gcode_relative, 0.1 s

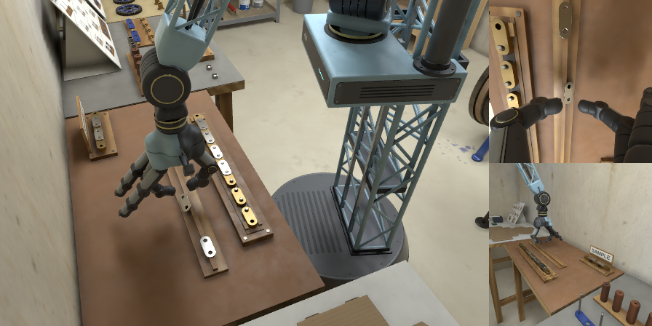R 510 359 59, 1 1 -100, 95 31 2, 24, tips 0 -25 158, 30 125 157, 0 23 161, -30 125 157. Camera 404 949 672, -4 -74 -67, -100 6 -1

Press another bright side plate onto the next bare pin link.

G91 G1 X0.0 Y0.2 Z-0.8 A0.0 B0.0 C0.0 S24.5
